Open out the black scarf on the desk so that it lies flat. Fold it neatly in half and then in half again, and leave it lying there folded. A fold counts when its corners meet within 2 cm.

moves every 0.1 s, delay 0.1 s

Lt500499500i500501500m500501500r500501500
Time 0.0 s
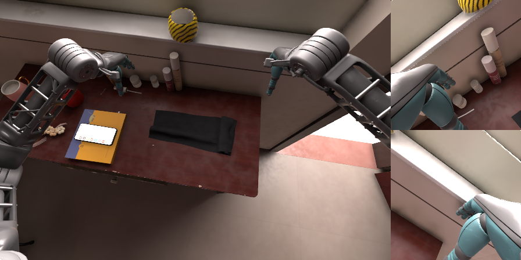C568 R556612338500600500517500598096t515488623i521606624m504606625r487607622e612578246 L433627348500600500483500401096t515512623i521394624m504394625r487393622e371605258

R496502501500506505500 L501501499t500491501i500509501m500506500r500507500
R490505501499515513500 L503503497t500489503i500506502m500504501
R482509502498526523500 L505506494t500492501i500506501m500505500
R475512503498536531500 L507508492i500504500m500504500r500505500
R473514503497543535500 L509510491t500500499i500503499
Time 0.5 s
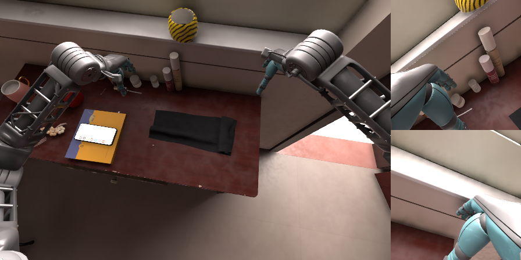C568 R551614339482598501536506593096t515488623i521606624m504606625r487607622e611581247 L434628346500600500483500402088t515503625i521401626m504398626r487400622e371605257

R474514503495546537500 L510512490t500501499i500501499m500504500
R477513503494547536500 L511513488t500487501i500506501m500505500
R479512502493547535500 L512514486t500499500i500501500m500500499
R483512501491548533500 L513515485t500502500i500499500m500501500
R486514500489549533500 L514516485
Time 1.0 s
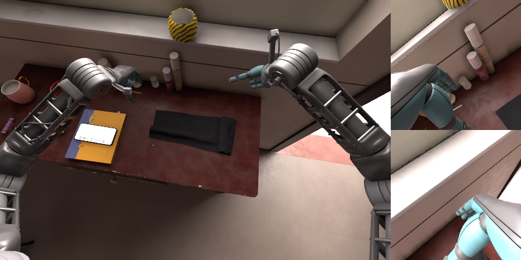C568 R537620342436571529576551540096t515488623i521606624m504606625r487607622e604594248 L439635341500600500483500402074t515495625i521408626m504405625r488404622e371608255

R488515499487549531500 L514516486
R489515496486549530500e480528498 L513515486
R490516493485550529500 L514515486
R490518490483550528500 L514516485
R491519488481550526500 L514516485501500500500
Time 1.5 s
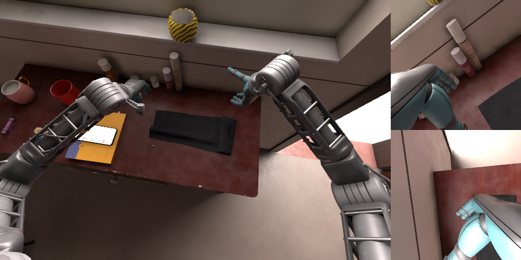C568 R530627341452548573530587462096t515488623i521606624m504606625r487607622e595608247 L447644332500600500483500402082t515501625i521405626m504405625r488404622e373612252

R490520486480550525500 L513516486
R489522482479550523500e474526493 L512516487
R487523479477550522500e472527491 L512516488
R485524477476550521500e471525490 L510515489
R484524476474550520500e471524488 L508515491
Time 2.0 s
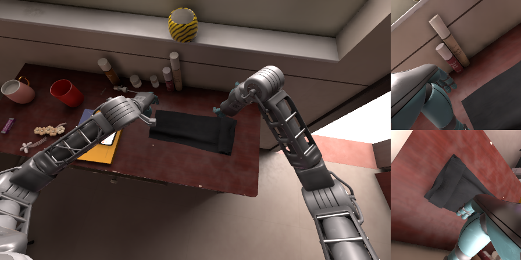C568 R526639333498567574447562442096t515488623i521606624m504606625r487607622e582621244 L454652325500600501482501402082t515501625i521405626m504405625r488404622e375616249

R482524474473549519500e477518489 L507514493
R480524473472549518500e488512490 L506513494
R479522475472546515500e494508491 L505511495
R480520477473541513500e498506493 L504510496
R482516481478533511500e497506492 L502508497
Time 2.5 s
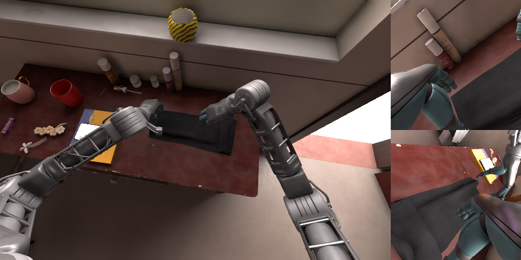C568 R517652317517596523402519492096t515488623i521606624m504606625r487607622e573630239 L457659321500600501482501402082t515501625i521405626m504405625r488404622e376620247

R488512486483525508500e497506493 L502507498
R492507492490515505500e499503496
R497503497496506502500
L500500500
hold
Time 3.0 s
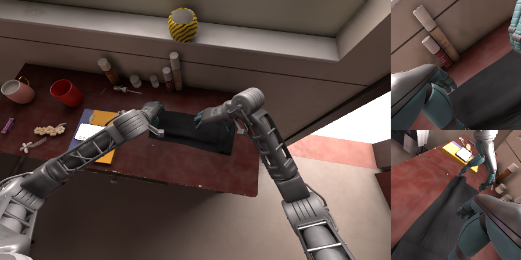C568 R512657311510599498403510520096t515488623i521606624m504606625r487607622e572632236 L458661321500600501482501402082t515501625i521405626m504405625r488404622e377621246

hold
L500504499
L500511497
L499516496
L500516497
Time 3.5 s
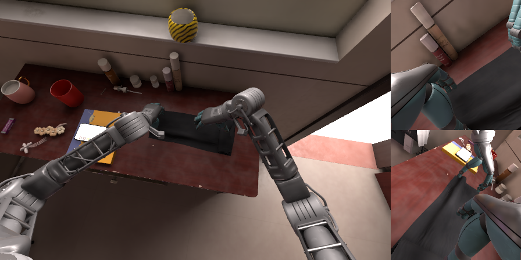C568 R512657311510599498402510520096t515488623i521606624m504606625r487607622e572632236 L458664320500600501482501402082t515501625i521405626m504405625r488404622e377621245

L500513500
L500509501
L500506501
L500505500
L500504500
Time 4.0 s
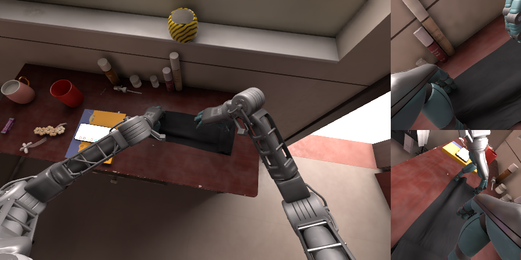C568 R512657311510599498402510520096t515488623i521606624m504606625r487607622e572632236 L458669320500600501482501402082t515502625i521405626m504405625r488404622e377622243

hold
Lt500499500m500499500
hold
Lt500501500i500498500m500496500r500499500
L499504498t500511498i500490499m500485500r500493500
L498504498501500499500t500512498i500490499m500483500
Lt501512497m500485499r500493500
L499504498r500495500
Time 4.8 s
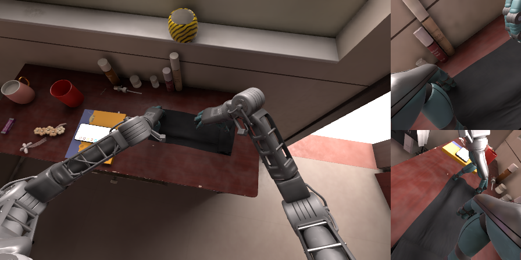C568 R512657312510599498402510520096t515488623i521606624m504606625r487607622e572632236 L458669320501600502482502402096t515511623i521396625m504394625r487398622e377622243

L496504500t501504498
L490504501t501503499m500498500
L483505502t500502499m500499500
L479505502t499500499m499500500
L475505503t498499500m499501500
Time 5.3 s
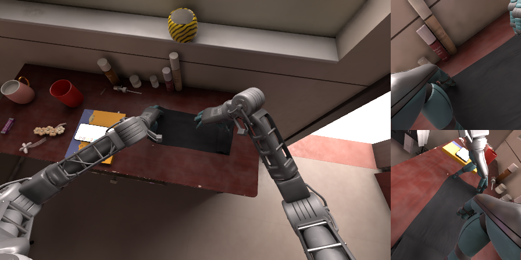C568 R512657312510599498402510520096t515488623i521606624m504606625r487607622e572632236 L454670320501600502482503402096t517515622i521395625m505389625r487393622e375621241

L473505503t498498500m498502500
L472505503499501501500t498497501m498503501
L472505503t499495502m498503501
L473505503t498494502m498504501
L474506503t497493502
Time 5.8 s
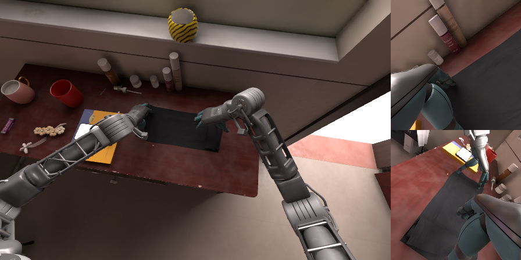C568 R512657312510599498402510520096t515488623i521606624m504606625r487607622e572632236 L442670323501600502481502402096t518514622i521395625m504390625r487393622e367613239

L477506503t496492501m499504501
L480506502500501500500t495493501m499504501
L486506500t495495500m499504501
L491506499500500501500t495498500m500504501
Lt495498500
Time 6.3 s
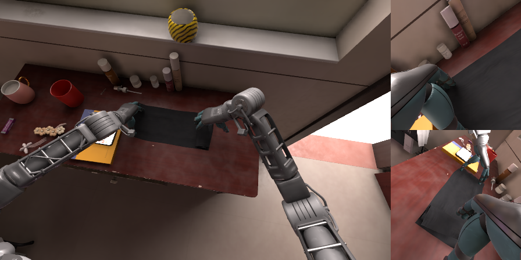C568 R512657312510599498402510520096t515488623i521606624m504606625r487607622e572632236 L433669325502600502480502402096t517509623i521395625m503393625r487393622e362606237

hold
hold
hold
Lt498498500
R504506497
R511518494
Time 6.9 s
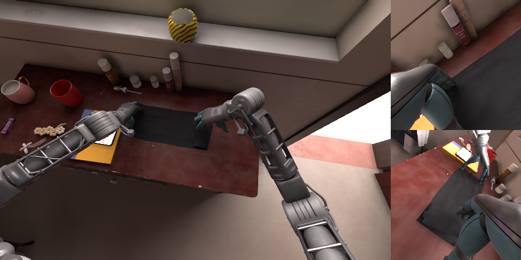C568 R512657312510599498402510519096t515488623i521606624m504606625r487607622e572632236 L432669325501600502481502402096t514509622i521395625m504394625r487393622e361606237

R513525493
R507523495
R501517498 L498505498t499499500
R500513499
R501511498 Lt500499500
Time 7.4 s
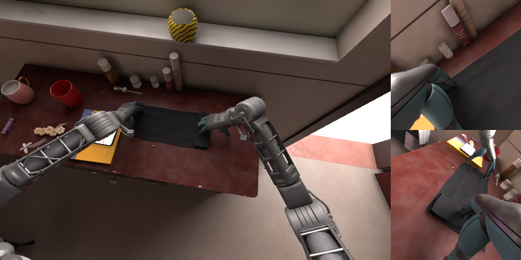C568 R515666310509600499402509520096t515488623i521606624m505605625r487607622e574634231 L432669325501600502480503402096t514509622i521395625m504394625r487393622e361606237

hold
R501510497
Rm498502502 Lt501498501
Rm498503502
R503508497
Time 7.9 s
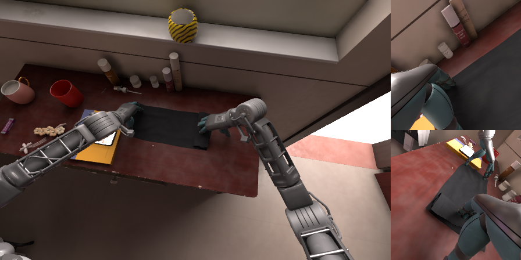C568 R515666310507600500402507519096t515488623i521606624m505605624r487607622e575634230 L432669325501600503480503402096t514510622i521395625m504394625r487393622e361606237

R509507495 L499506497
R515505494 Lm499502501
R520504494m498500502 L499505497t501498500
R524503493m498495502
R527502493m499492502 L499506497m499502501
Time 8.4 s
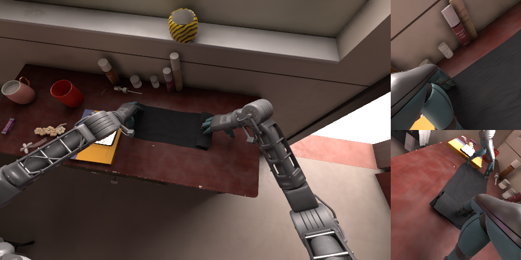C568 R521666309507600499402507519096t515488623i521607624m503615624r487607622e578634228 L432669325501600503480503402096t515509622i521395625m504394625r487393622e362606237

R529502493i500498501m500489502 Lt501499501m499502501
R531502493m501489502
R531501492i500498501m501489502
R532501491i500498501m501489502 Lt501499500
R533501491i500498501 Lm499501500
